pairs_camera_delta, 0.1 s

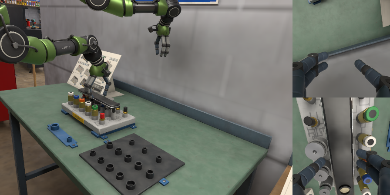R -228 -18 1000, -12 95 30, -69 13 -71, 62, tips 0 -41 146, 12 38 147, -12 38 147. L 75 -238 1133, -9 95 31, -39 -32 86, 53, tips 0 36 146, 12 -34 147, -12 -34 147. Base. Camera 440, 9 -94 -32

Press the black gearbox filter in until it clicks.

R: position x=+9 y=-32 z=-36 rotation rx=-0.2 ry=+3.7 rz=+0.4 grip=+1 thumb thumb_x=+0 thumb_y=+1 thumb_z=+0 index index_x=+0 index_y=+0 index_z=+0 middle middle_x=+0 middle_y=+0 middle_z=+0 | L: position x=+0 y=+0 z=+0 rotation rx=+0.0 ry=+0.1 rz=+0.0 grip=+1 thumb thumb_x=+0 thumb_y=+1 thumb_z=+0 index index_x=+0 index_y=+0 index_z=+0 middle middle_x=+0 middle_y=-1 middle_z=+0 | base forward=+0 left=+0 turn_left=+0.0
